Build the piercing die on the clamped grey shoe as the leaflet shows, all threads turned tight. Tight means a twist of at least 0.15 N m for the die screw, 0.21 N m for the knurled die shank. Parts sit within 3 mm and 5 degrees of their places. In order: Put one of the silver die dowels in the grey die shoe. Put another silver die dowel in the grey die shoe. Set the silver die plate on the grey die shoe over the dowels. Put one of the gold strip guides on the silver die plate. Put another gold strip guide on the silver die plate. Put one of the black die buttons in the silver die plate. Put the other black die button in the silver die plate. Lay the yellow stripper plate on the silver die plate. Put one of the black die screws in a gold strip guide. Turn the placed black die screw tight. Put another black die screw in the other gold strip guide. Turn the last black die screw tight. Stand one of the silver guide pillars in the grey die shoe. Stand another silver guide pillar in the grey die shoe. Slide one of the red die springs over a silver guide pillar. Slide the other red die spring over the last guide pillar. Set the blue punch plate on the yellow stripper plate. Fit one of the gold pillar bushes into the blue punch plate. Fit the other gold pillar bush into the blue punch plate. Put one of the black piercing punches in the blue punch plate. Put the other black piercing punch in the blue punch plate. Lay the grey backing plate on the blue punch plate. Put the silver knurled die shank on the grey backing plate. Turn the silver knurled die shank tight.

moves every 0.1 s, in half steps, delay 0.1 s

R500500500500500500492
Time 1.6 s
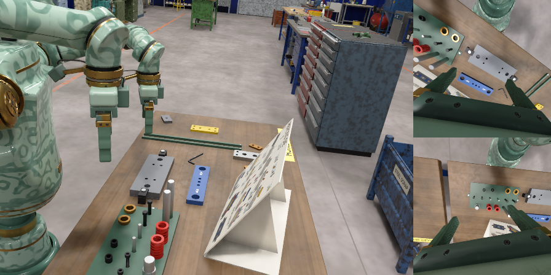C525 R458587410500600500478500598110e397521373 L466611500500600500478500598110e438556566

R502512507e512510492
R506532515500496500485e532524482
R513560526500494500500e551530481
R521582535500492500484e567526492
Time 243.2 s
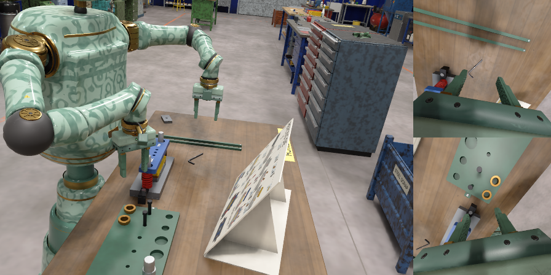C525 R460640468500600500422500437052e417583410 L512631571500600499599500489066e494563640

R492592468e458552502
R495580483e473548509
R498558496
R499530502
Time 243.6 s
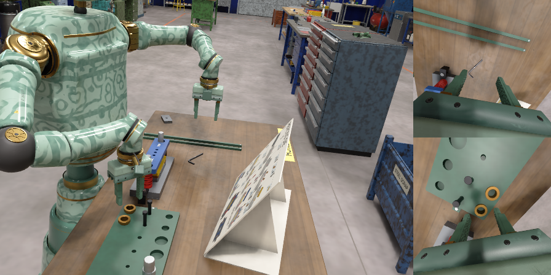C525 R459657464500600500422500437052e410592411 L512631571500600499599500489066e494563640

hold
R500500500
hold
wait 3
R501508506501500498500
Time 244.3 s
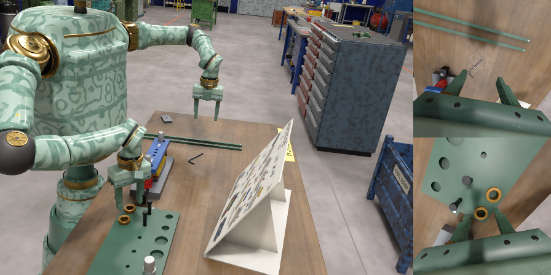C525 R459658464500600500422500437052e410593411 L512631571500600499599500489066e494563640

R501516508
R501520506
R500520503
hold
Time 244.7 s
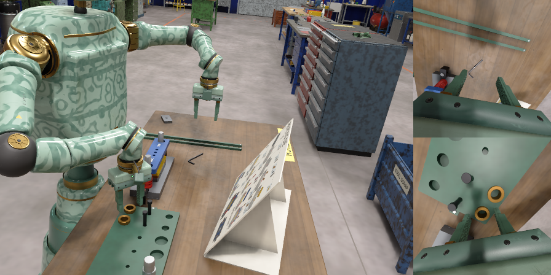C525 R460662465501600501422501437052e410595413 L512631571500600499599500489066e494563640

R497504500
hold
R500500500500500500460
R500498500500500500460
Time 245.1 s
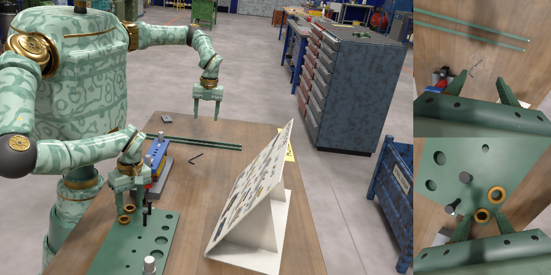C525 R460663465501600501422501437052e410596413 L512631571500600499599500489066e494563640

R500498500500500500460
R500498500500500500490
R500500500500500500490
R500500500501500498490
hold
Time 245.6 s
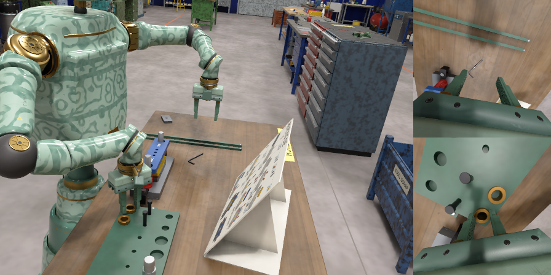C525 R460663465501600501422501437032e410596413 L512631571500600499599500489066e494563640

hold
hold
hold
R500478500
R500454503
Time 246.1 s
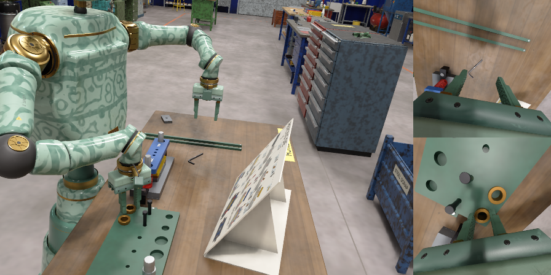C525 R460661465501600501422502437032e410595412 L512631571500600499599500489066e494563640

R503428510
R505410522
R511404541499492502500
R515410558499484502500
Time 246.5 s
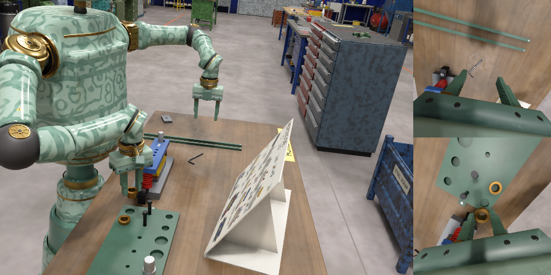C525 R461644469502600501424502436032e416587411 L512630570500600499599500489066e494563640

R520422575499478502500
R523432584500476503500
R523440587500474503500
R522450581502474501500
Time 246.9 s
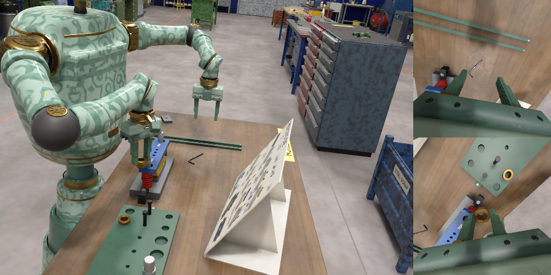C525 R465629486500600500436500423032e436578420 L513631571500600499599500489066e494563640

R516480564500484500500
R509508540
R504512518
hold
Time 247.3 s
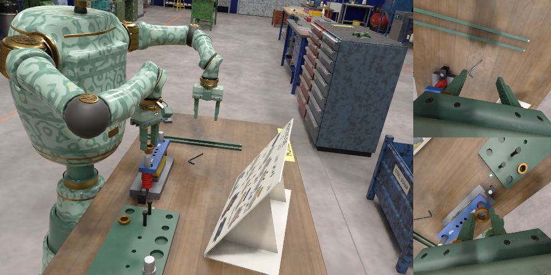C525 R468628496500600500441500419032e444577427 L513631571500600499599500489066e494563640

hold
hold
hold
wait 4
R499502502
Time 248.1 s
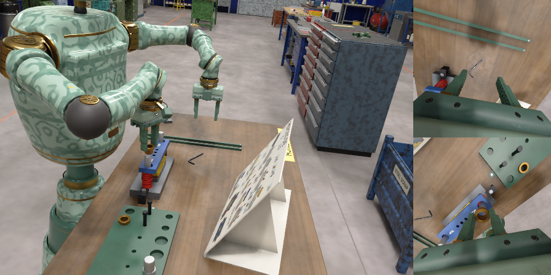C525 R468628496500600500441500419032e444577427 L512631571500600499599500489066e494563640

R497506500500500497500
R496508502
R496510502500500497500e496518502
R497510500
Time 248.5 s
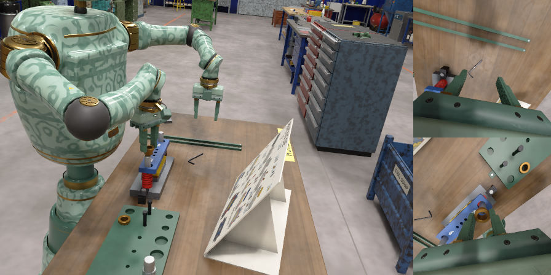C525 R467629496501600500441501419032e444580427 L512631571500600499599500489066e494563640

R498510499
R498510499
R500510500
R500510500
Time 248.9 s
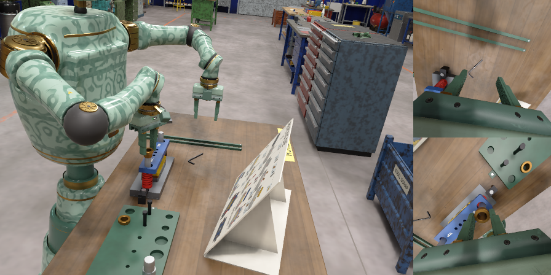C525 R467632496502600500441501419032e443582427 L512631571500600499599500489066e494563640

R500510500
R500510500
R501510498
R503510500
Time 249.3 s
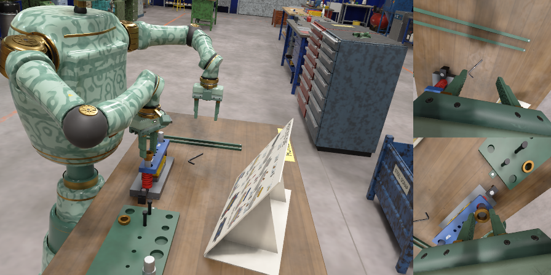C525 R467634496502600500441501419032e442584428 L512631571500600499599500489066e494563640

R502510501
R502510501
R502512501500502497500
R502512501500506497500
